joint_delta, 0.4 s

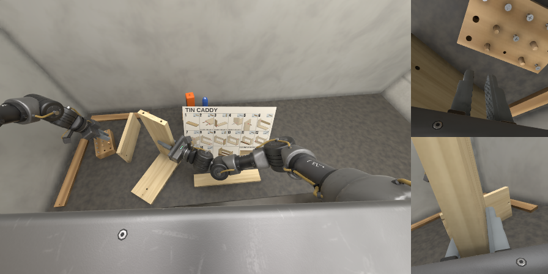R joints 46 6 -112 82 42 -10 -130, 467 181 182, 50 87 -1, 87 -50 0, 18. L joints 83 55 -124 70 -37 18 57, 545 498 104, 15 -24 -96, 83 56 -1, 17. Torso joints 863. Base. Camera 118 -2 764, 53 -2 -85, -3 -100 0

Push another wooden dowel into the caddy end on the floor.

R498500501497500503505482 L482498495475508502493500 B500500500
